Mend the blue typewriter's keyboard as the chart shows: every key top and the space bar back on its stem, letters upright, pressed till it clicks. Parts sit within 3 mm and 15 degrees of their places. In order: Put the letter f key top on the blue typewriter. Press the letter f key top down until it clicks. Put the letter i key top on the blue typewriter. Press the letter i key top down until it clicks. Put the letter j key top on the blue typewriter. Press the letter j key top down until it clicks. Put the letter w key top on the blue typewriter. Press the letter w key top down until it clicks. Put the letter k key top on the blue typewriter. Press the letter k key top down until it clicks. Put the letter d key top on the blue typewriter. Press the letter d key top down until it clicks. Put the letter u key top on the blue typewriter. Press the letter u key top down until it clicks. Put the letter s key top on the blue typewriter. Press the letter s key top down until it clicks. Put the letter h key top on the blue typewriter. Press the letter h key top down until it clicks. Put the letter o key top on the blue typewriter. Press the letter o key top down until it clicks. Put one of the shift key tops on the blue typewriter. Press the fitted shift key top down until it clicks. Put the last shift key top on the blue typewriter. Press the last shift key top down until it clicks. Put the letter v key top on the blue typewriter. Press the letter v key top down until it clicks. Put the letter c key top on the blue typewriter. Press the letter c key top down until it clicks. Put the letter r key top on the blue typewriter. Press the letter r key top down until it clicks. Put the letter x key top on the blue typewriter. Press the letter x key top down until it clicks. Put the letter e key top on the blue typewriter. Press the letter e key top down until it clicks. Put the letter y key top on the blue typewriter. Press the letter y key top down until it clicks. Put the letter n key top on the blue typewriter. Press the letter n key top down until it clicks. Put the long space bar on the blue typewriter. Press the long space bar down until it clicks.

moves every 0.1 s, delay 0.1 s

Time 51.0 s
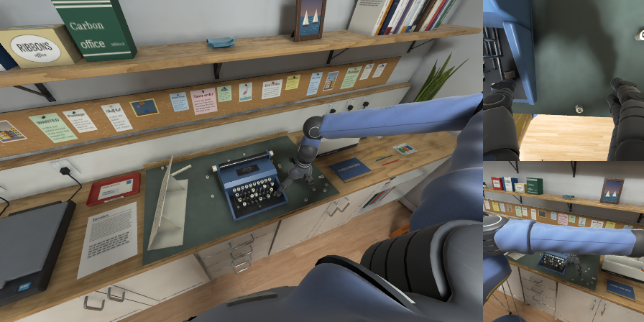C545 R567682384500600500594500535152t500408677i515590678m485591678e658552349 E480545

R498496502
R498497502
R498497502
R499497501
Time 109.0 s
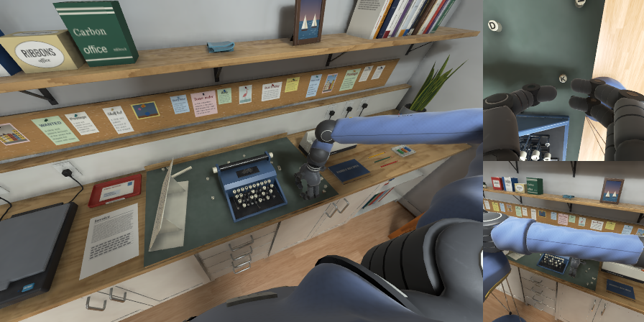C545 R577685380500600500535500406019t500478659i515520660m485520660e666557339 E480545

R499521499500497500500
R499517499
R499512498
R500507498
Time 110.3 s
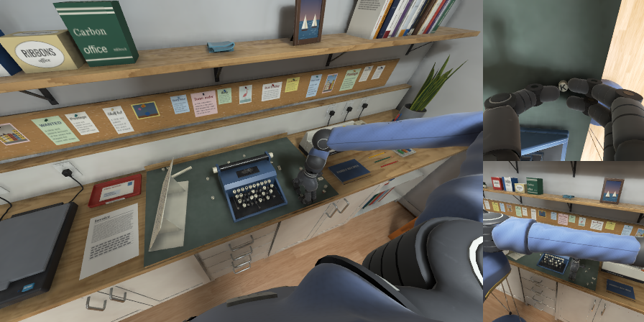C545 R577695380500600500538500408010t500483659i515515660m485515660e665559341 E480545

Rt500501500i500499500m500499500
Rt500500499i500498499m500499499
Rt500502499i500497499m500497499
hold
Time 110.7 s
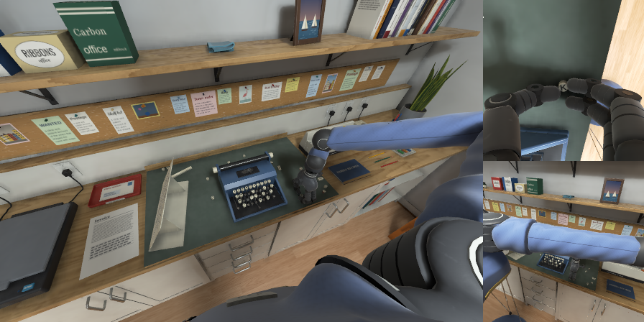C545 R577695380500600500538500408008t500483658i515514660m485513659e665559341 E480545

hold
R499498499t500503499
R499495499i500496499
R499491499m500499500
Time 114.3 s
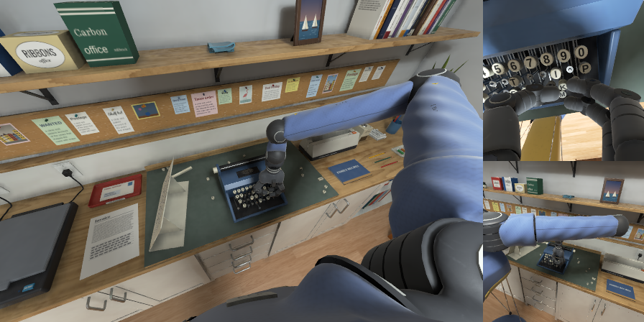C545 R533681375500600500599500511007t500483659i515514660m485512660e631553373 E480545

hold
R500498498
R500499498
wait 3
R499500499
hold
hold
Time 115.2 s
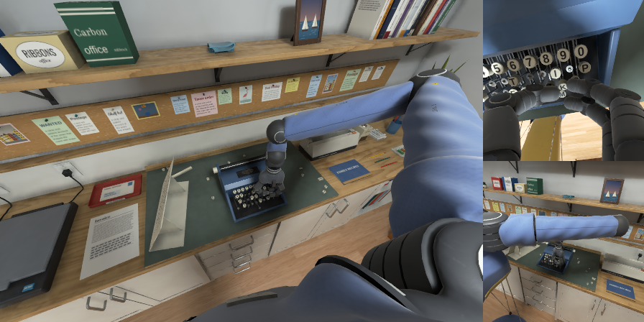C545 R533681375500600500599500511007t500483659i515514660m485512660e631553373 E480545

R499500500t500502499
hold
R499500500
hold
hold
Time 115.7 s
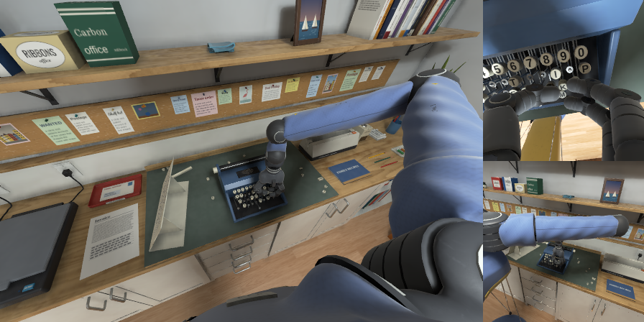C545 R533681375500600500599500511007t500483659i515514660m485512660e631553373 E480545

Ri500497499
hold
Ri500498500
Rt500501500i500499500
Rt500499500i500501500m500501500
Rt500497500i500502500m500503500
Rt500496500i500504500m500504500
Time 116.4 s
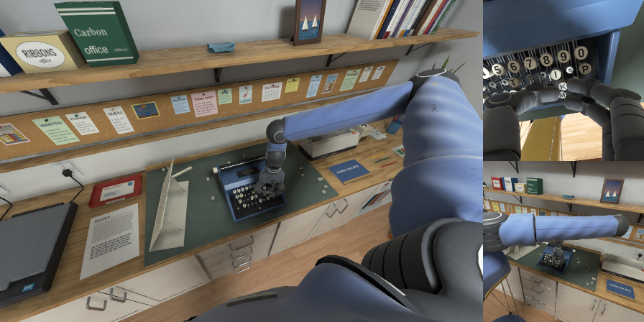C545 R533681375500600500599500511008t500483658i515514660m485512660e631553373 E480545

Rt500495500i500506500m500505500
Rt500494501i500507501m500506500
Ri500506501
Rt500496501i500505501
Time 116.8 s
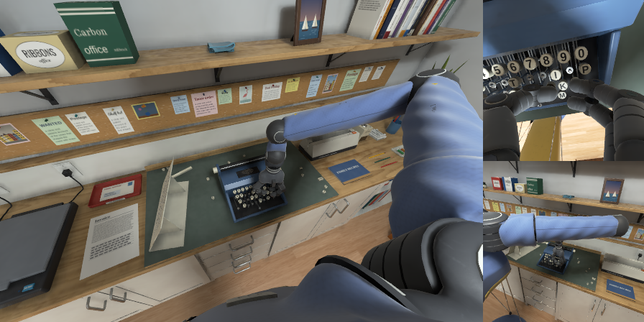C545 R533681375500600500599500511019t500478658i515519660m485519660e631553373 E480545

hold
R499499499500500501500
R494496497499500505500i500502501
R489492494499500510500i500501501
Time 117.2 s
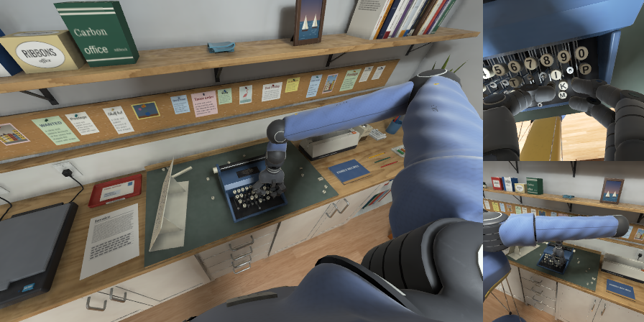C545 R533681375499600500599501511023t500476659i515522660m485520660e632553373 E480545

R488492494499500510500t500502500i500499500
R491496495500500508500t500503500i500498500
R494504497e508504495
R497510498i500498500e502503498
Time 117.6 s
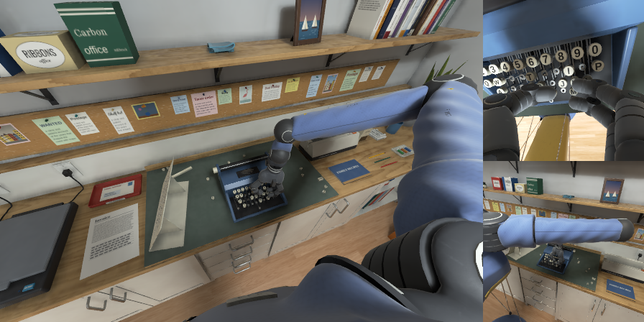C545 R528680373487599499599513511020t500478659i515521660m485520660e638555368 E480545

R498509499e502504500
R499507499
hold
Ri500501505
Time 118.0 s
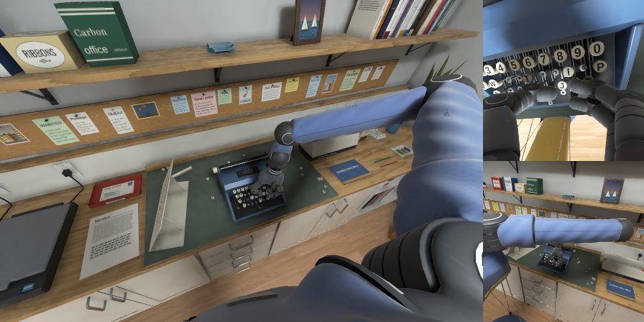C545 R528682374487599500599513510018t500478659i515518656m485520660e638555369 E480545

Ri500502506
hold
R497504499i500503507
R497498499i500504508
R497492499499500500500
R497488498499500495500
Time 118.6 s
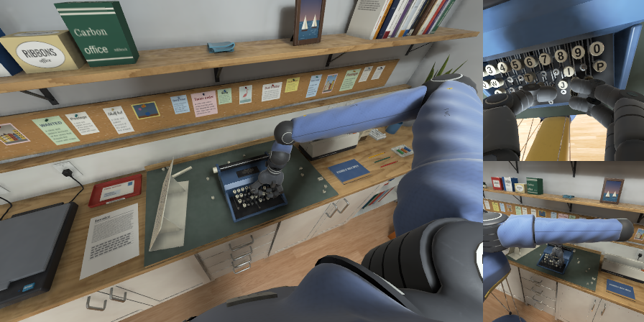C545 R528680373487599500599513510019t500478659i515520662m485520660e638554369 E480545

R500485500500501490500
R510483507500507490500i500499498
R523485516500515493500i500498496
R539487525500524496500e529494479
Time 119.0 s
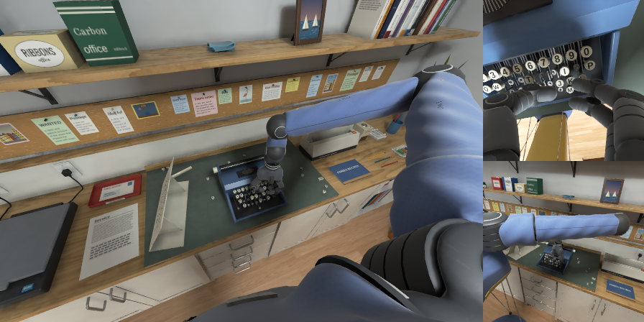C545 R532675375498600500600502503020t500478659i515521663m485520660e632550373 E480545

R549488533500530498500e539495470
R554491537500533500500i500500499e541499465
R553494538500534500500e536503467
R552503537500534499500e530505472
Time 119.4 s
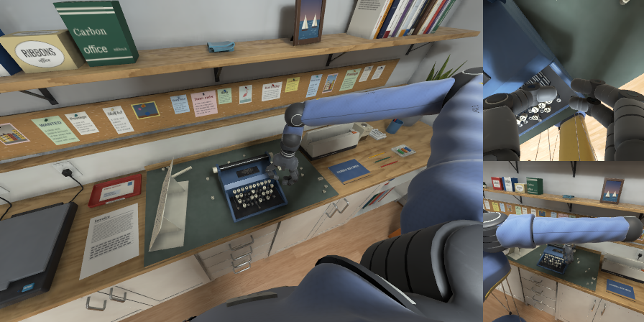C545 R551671390499600500592501461019t500478659i515520660m485520660e646549362 E480545

R551512536500534499500
R550518536501532499500
R549520534501531499500
R544517530501528499500
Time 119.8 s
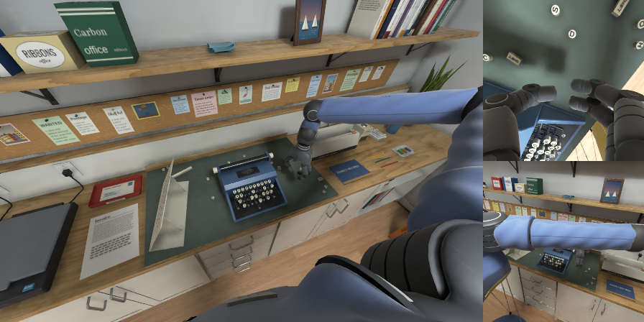C545 R573677406499600499563500422019t500478659i515520660m485520660e656552352 E480545

R536515524501523499500
R525513517501516499500e502502497
R515511510501510499500
R506505504
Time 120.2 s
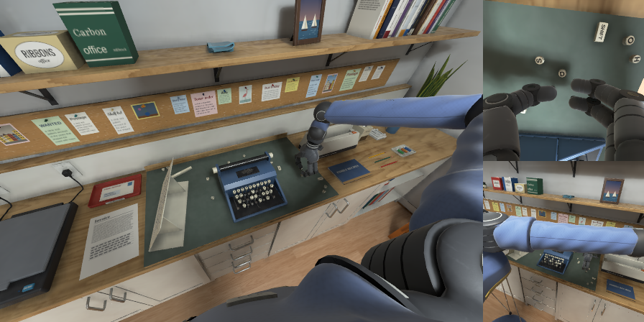C545 R587684416500600499536499407019t500478659i515520660m485520660e659554348 E480545

hold
hold
hold
R498507499
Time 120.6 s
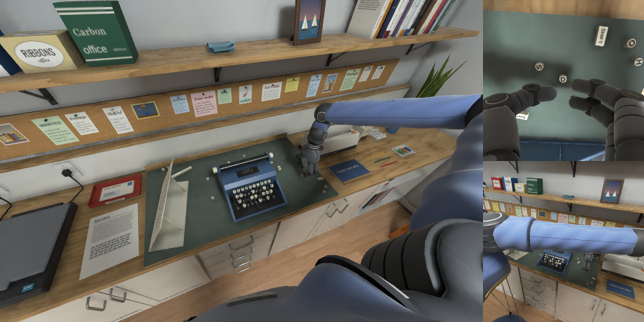C545 R588685416500600500535500406019t500478659i515520660m485520660e659554348 E480545

R498516499
R498520499500501500500
R499517499
R499512499501500500500
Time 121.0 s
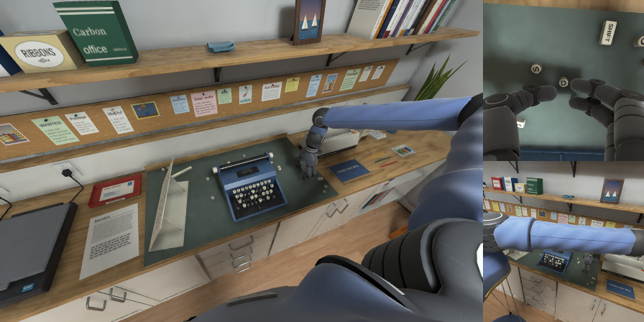C545 R587692416500600499534499406019t500478659i515520660m485520660e657556350 E480545

R500507498
R499502499
hold
hold
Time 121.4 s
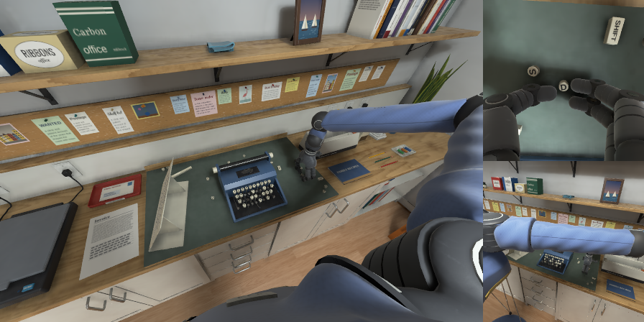C545 R587695416500600500535500406019t500478659i515520660m485520660e657558351 E480545

hold
Rt500505500i500495500m500495500
hold
Rt500505500i500495500
Rt500499500i500499500m500500501
Rt500501498i500499499m500499499
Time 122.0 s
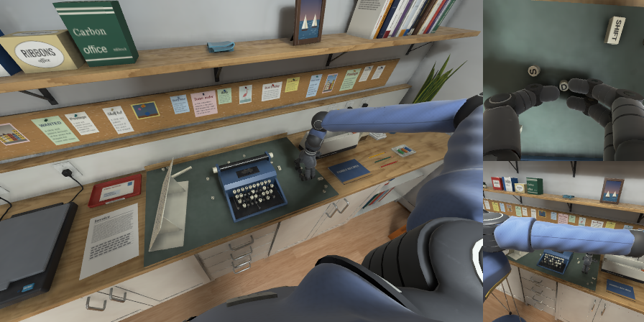C545 R587695416500600500535500406010t500483659i515515660m485515660e657558351 E480545

Rt500502500i500498500m500498500
Rt500501499i500499499m500499499
Rt500502499i500498499m500498499
hold
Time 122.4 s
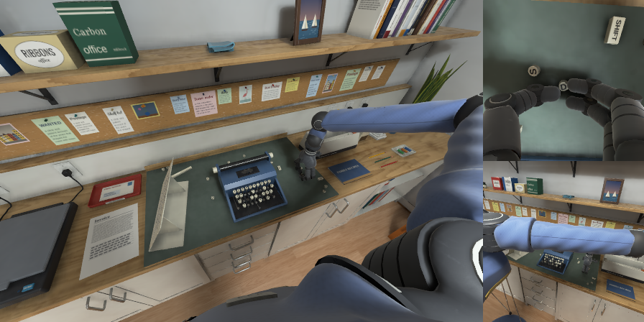C545 R587695416500600500535500406008t500484658i515515660m485514660e657558351 E480545

Rt500502499i500497499m500498499
R500497499m500498500
R500494499
R499488498
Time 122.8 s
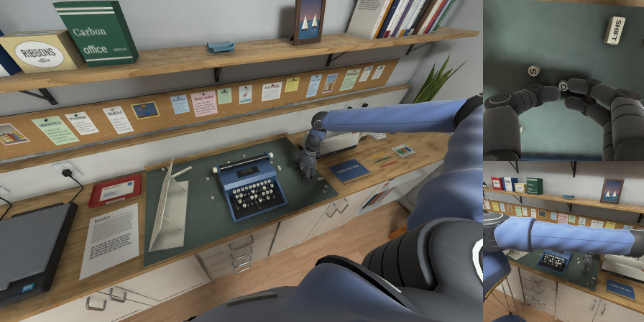C545 R587694416500600500535500406007t500484658i515515660m485512659e657557350 E480545

R499482498
R499480499t500503499
R500482499
R500487499
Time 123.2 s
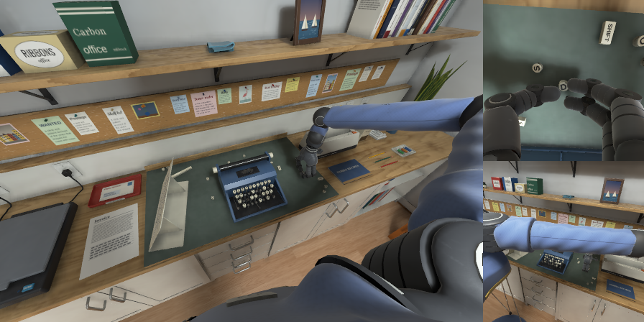C545 R587689416500600500535500406007t500484658i515515660m485512659e658556349 E480545

R500493499i500496499
R499497499
hold
hold
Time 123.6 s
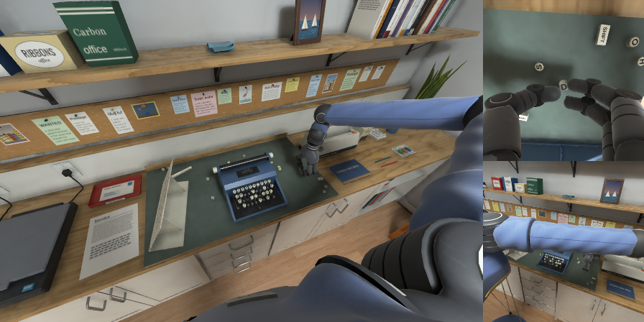C545 R587686416500600500535500406007t500484658i515515661m485512659e659555348 E480545

R499506499
R499514499e495502507
R499517499
R500514499
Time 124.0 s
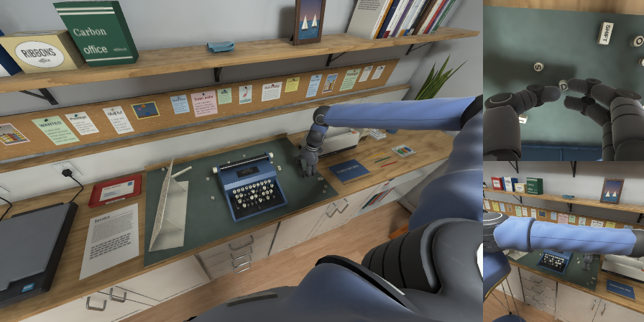C545 R587690416500600500535500406007t500484658i515515661m485512659e657556350 E480545

R500510498
R499506498m500499500
hold
R499499499i500495497
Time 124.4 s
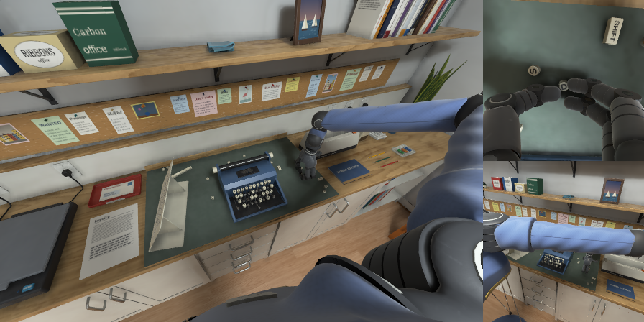C545 R587694416500600500535500406006t500484658i515515661m485511659e657557351 E480545

hold
Rt500502500i500496498
Rt500501500i500497499
Ri500499500
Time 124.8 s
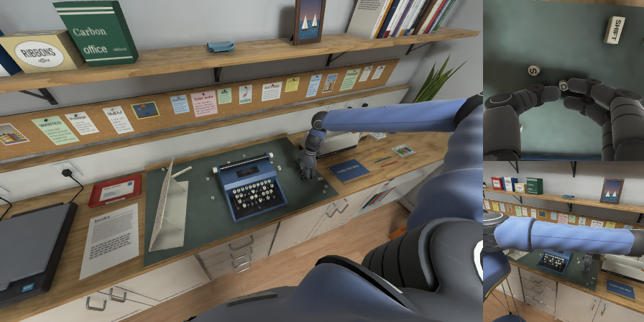C545 R587695416500600500535500406006t500484659i515514661m485511659e657557351 E480545

Rt500499499i500501500m500501500
Rt500498499i500503500m500503500
Rt500496499i500504500m500504500
Rt500495500i500506500m500507501
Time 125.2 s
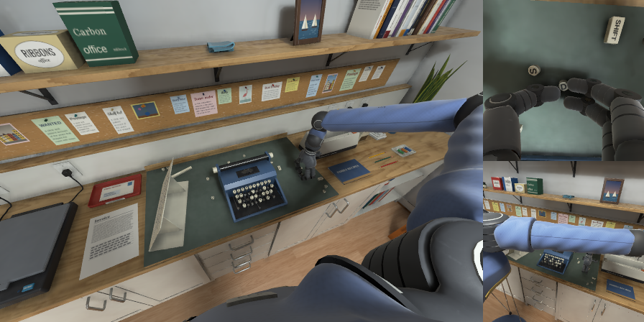C545 R587695416500600500535500406009t500483658i515516661m485512659e657557351 E480545

Ri500504500m500506501
Rm500505501
hold
Ri500500499
